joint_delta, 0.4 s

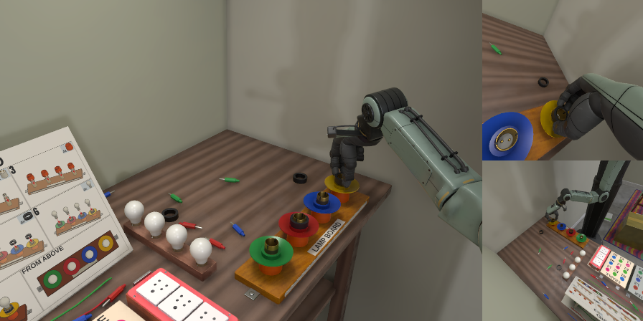R joints 51 0 109 -11 -73 17, 374 -398 939, 0 0 -100, 36 -93 1, 34, tips 18 28 149, 31 81 150, 8 82 150, -13 52 68. Torso joints 787. Base. Camera 347 495 1447, 28 -83 -48, -95 -32 1

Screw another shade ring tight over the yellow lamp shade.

R500509487496501506486t501506499i500498499m500496499r500499500 B500500500
